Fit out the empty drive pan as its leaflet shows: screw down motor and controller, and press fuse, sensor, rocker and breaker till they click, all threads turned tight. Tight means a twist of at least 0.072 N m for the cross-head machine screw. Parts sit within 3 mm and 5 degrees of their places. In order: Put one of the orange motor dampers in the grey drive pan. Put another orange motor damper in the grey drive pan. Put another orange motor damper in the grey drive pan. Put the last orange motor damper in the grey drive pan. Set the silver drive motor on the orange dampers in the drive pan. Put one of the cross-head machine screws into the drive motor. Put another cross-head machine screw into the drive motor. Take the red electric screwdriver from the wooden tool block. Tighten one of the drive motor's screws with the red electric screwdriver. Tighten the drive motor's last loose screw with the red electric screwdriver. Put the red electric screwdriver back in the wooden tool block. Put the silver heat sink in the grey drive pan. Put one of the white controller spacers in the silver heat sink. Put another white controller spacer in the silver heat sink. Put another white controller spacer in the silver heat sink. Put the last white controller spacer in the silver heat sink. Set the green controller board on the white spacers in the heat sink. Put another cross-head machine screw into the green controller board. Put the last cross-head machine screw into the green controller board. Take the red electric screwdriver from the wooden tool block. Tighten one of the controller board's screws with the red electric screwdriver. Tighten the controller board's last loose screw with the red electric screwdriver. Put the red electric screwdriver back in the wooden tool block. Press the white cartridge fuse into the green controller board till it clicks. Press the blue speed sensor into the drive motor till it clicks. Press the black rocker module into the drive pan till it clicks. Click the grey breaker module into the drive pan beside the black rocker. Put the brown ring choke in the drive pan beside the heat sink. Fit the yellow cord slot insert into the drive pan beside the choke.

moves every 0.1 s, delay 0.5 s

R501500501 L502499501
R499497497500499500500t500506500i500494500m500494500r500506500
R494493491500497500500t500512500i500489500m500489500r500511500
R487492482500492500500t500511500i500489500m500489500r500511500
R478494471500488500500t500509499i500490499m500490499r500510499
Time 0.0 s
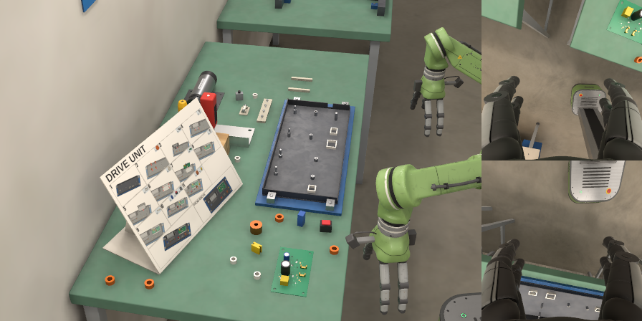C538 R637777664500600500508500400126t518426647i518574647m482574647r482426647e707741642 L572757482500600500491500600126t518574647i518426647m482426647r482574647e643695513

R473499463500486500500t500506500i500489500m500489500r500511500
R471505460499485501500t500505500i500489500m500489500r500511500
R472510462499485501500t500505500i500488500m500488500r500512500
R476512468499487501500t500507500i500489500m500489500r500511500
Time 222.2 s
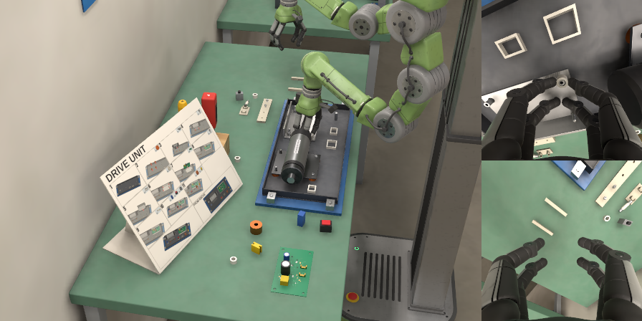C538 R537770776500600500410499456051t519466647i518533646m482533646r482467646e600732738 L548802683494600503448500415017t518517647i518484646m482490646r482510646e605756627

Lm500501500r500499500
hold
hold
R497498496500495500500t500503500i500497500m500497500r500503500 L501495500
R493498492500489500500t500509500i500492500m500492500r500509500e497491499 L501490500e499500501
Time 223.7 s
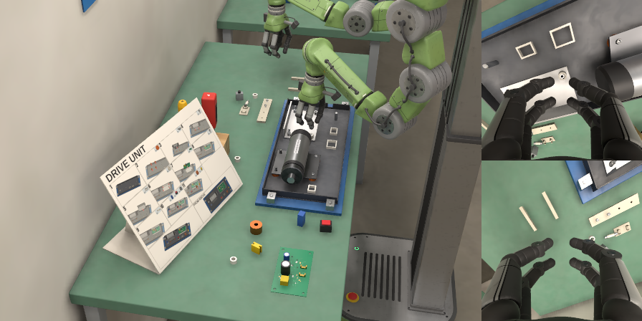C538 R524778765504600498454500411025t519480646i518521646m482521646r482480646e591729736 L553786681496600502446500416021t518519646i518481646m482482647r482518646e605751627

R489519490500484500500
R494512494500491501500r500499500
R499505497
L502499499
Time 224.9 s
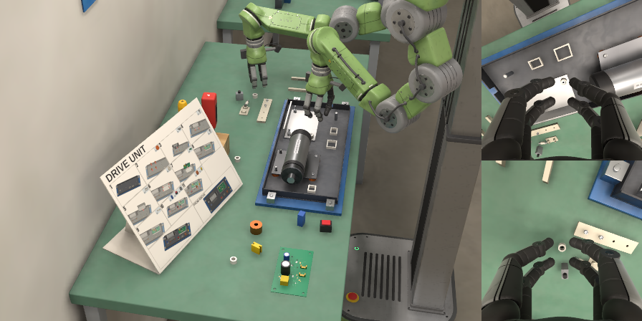C538 R511796753507600501515500401023t519480646i518520646m482520646r482480647e581732733 L557782679500600500445500416021t518519646i518481646m482482646r482518646e606747627

hold
hold
hold
R501499499
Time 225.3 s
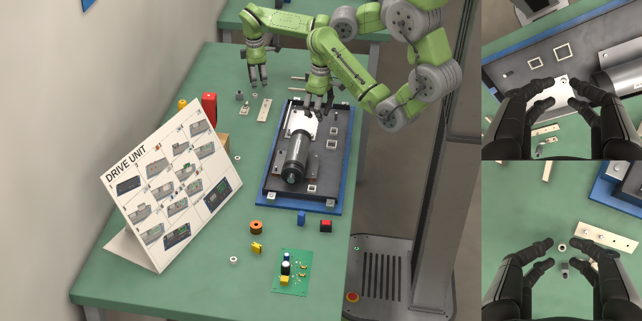C538 R510796753507600501515500401023t519480646i518520646m482520646r482480647e581732733 L557782679500600500445500416021t518519646i518481646m482482646r482518646e606747627

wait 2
R502501500500496500500
R503504500500493500500
R504507500500490500500
R505510500500488500500
R504517500500491500500
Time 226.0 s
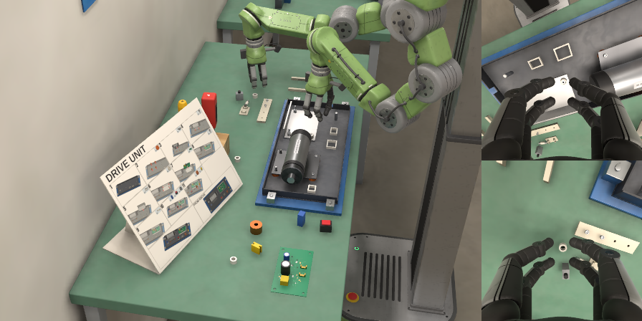C538 R510796753507600501515500401023t519480646i518520646m482520646r482480647e581732733 L557782679500600500445500416021t518519646i518481646m482482646r482518646e606747627

R502523500
R501520499
R501513499
hold
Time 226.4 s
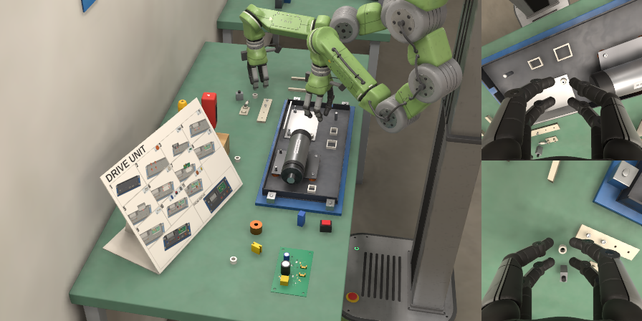C538 R512799753507600502529500404023t519480646i518520646m482520646r482480647e582733733 L557782679500600500445500416021t518519646i518481646m482482646r482518646e606747627

R501501500
hold
hold
R501500499t500502500i500498500m500498500r500502500
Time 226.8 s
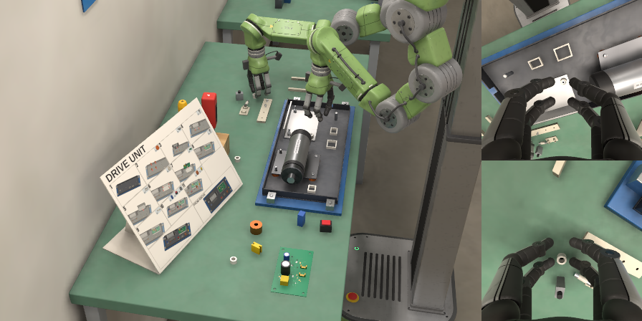C538 R512807753507600502532499405023t519480646i518520646m482520646r482480647e582735733 L557782679500600500445500416021t518519646i518481646m482482646r482518646e606747627

Rt500505500i500496500m500496500r500505500
Rm500495500
Rt500505500i500496500m500495500r500505500
Rt500505500i500496500m500495500r500505500
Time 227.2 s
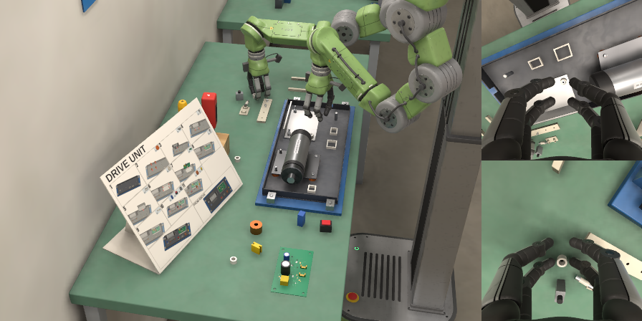C538 R512808753507600502532500405023t519481646i518520646m482520646r482480646e582735733 L557782679500600500445500416021t518519646i518481646m482482646r482518646e606747627

Rt500505500i500496500m500495500r500506500
Rt500505500i500496500m500499500r500503499
Rt500505500i500496500m500501500r500501499
Rt500505500i500496500
Ri500496500
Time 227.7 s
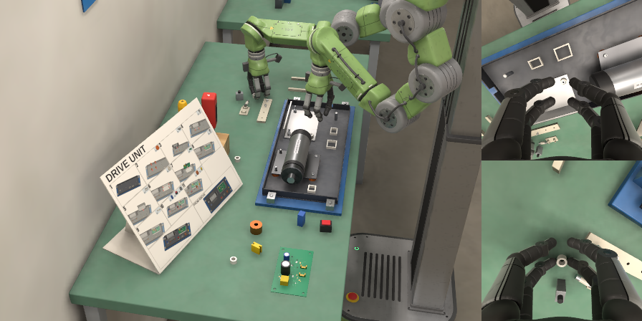C538 R512808754507600502532500405013t519486646i518515646m482515647r482483647e582735733 L557782679500600500445500416021t518519646i518481646m482482646r482518646e606747627

Ri500496500r500501500
Ri500495500
Rt500502499i500498499m500497499r500503499
Rt500505497i500493496m500492497r500508497
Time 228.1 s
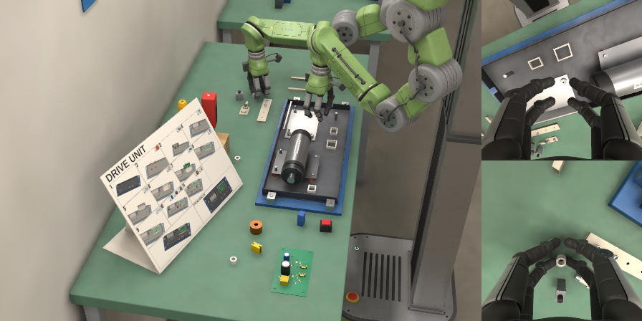C538 R512808754506600502532500405002t519493646i518511646m482514647r482483647e582735733 L557782679500600500445500416021t518519646i518481646m482482646r482518646e606747627

Rt500504498i500496497m500494498r500506498
Ri500496498
hold
R501499499
R501494499
R501488500
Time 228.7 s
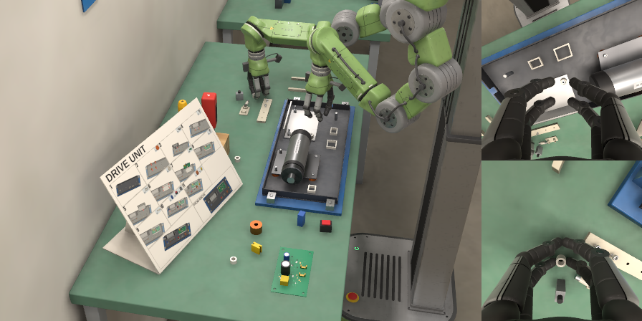C538 R512808753507600502532500405000t519495646i518508646m482513646r482483646e582735733 L557782679500600500445500416021t518519646i518481646m482482646r482518646e606747627

R501479500
R502473498t500502499
R511471489501503500500
R520473480501506500500
R529480472501508499500
R534487467501509499500
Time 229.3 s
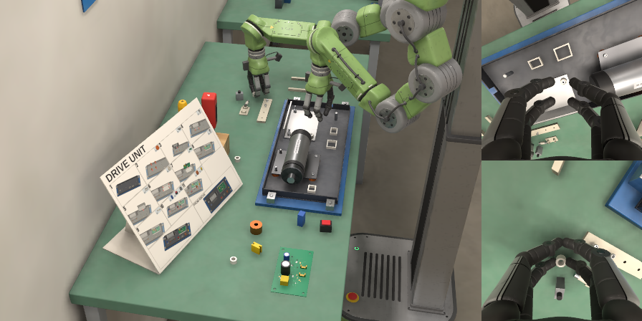C538 R512804753507600502532500405000t519495646i518508646m482513646r482484646e583734733 L557782679500600500445500416021t518519646i518481646m482482646r482518646e606747627

R536492465500509499500
R535494464500509498500
R534498464500509498500
R533501465499509498500i500497499
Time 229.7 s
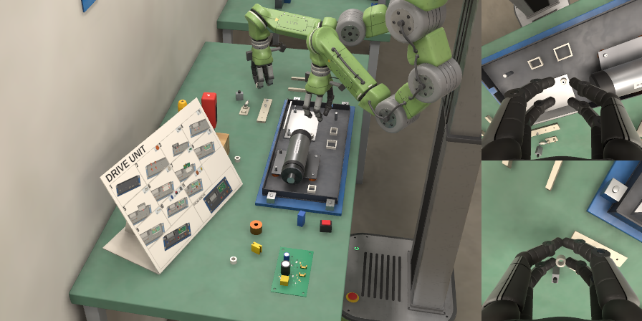C538 R518793748506600503526501403000t519495646i518508646m482513646r482484646e591734729 L557782679500600500445500416021t518519646i518481646m482482646r482518646e606747627

R529506469498509499500
R523510474498508500500
R516510482499506500500
R510508490499504500500
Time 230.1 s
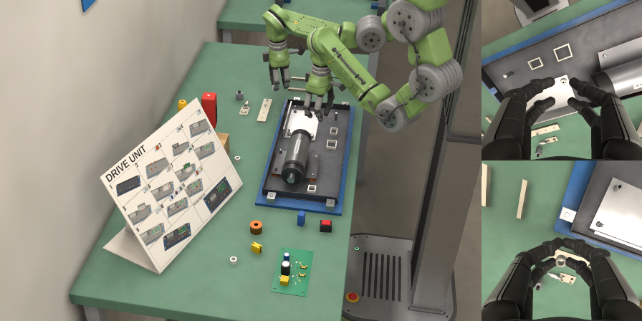C538 R535789731507600503511502401000t519495646i518508646m482513646r482484646e606737723 L557782679500600500445500416021t518519646i518481646m482482646r482518646e606747627

R505505495499502500500
hold
hold
hold
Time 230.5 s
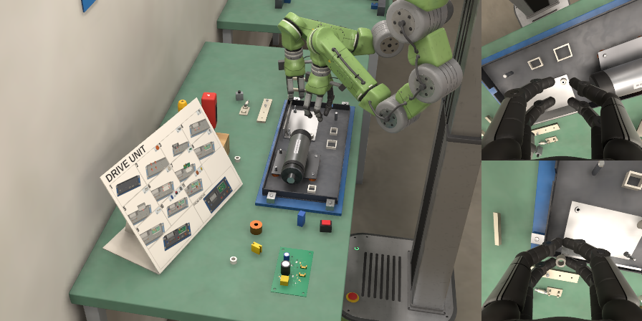C538 R544792720507600501501501400000t519495646i518508646m482513646r482484646e616741721 L557782679500600500445500416021t518519646i518481646m482482646r482518646e606747627

hold
hold
hold
hold
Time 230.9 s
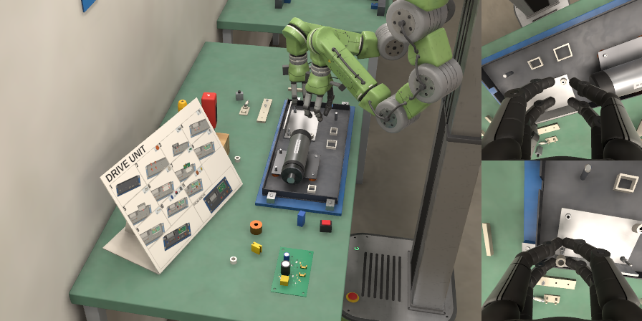C538 R545794719507600500498500400000t519495646i518508646m482513646r482484646e617741721 L557782679500600500445500416021t518519646i518481646m482482646r482518646e606747627

hold
R502500499
R503502498
R503503498
R502504499
R501504499
R501504499t500503499i500496499
R501504500
R501505500i500495498
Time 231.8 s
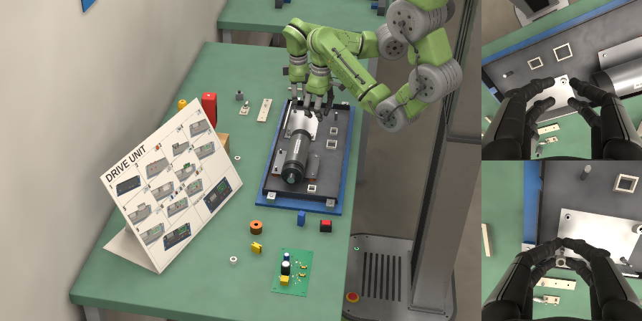C538 R546795718507600500498500400000t519495646i518508646m482513646r482484646e618742721 L557782679500600500445500416021t518519646i518481646m482482646r482518646e606747627

R501504500
R501504499i500496498
R501505499
R501505500
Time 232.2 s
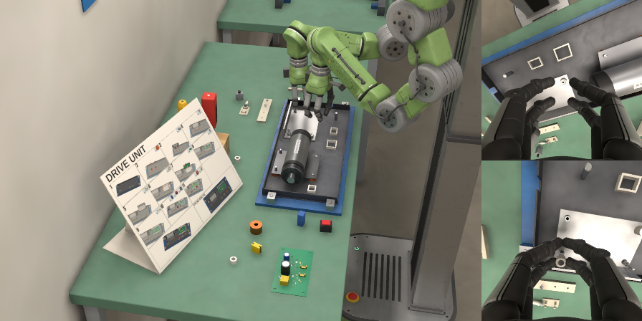C538 R546797718507600500498500400000t519495646i518508647m482513646r482484646e618743721 L557782679500600500445500416021t518519646i518481646m482482646r482518646e606747627

R501504500
R501504500
R501505500
R501505500
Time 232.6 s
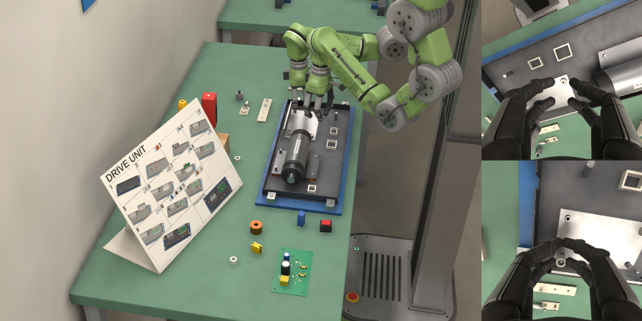C538 R546799718507600500498500400000t519495646i518508646m482513646r482484646e618744721 L557782679500600500445500416021t518519646i518481646m482482646r482518646e606747627

R501503499t500502499
hold
hold
Ri500497499
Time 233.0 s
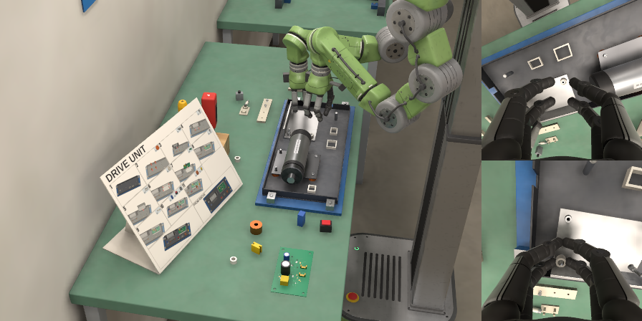C538 R546801718507600500498500400000t519495646i518508646m482513646r482484646e618744721 L557782679500600500445500416021t518519646i518481646m482482646r482518646e606747627

Rt500498499i500500499m500498499r500503499
Rt500491500i500507500m500502500r500501500
Rt500487500i500511500m500505500r500498500
Ri500510501m500505501
Rm500505501r500497501
